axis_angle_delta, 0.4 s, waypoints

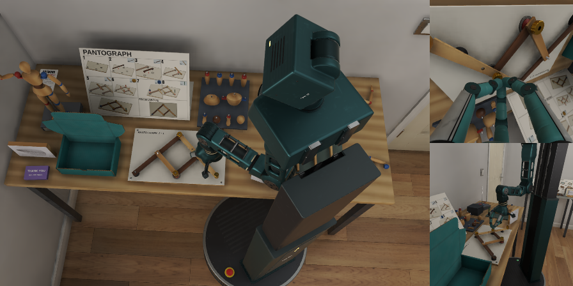R 320 129 869, 46 21 -87, 80 34 50, 0, tips 0 -6 152, 7 4 154, -8 4 153. Base. Camera -245 355 2328, 36 -19 -92, -48 -88 0

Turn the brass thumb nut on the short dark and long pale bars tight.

position: 0.1 0.0 0.0; rotation: -0.01 -0.01 1.00 52.2; thumb: 0.0 0.2 -0.1; index: -0.6 -0.4 -0.4; middle: 0.5 -0.3 -0.3
base: 0.0 0.0 0.0
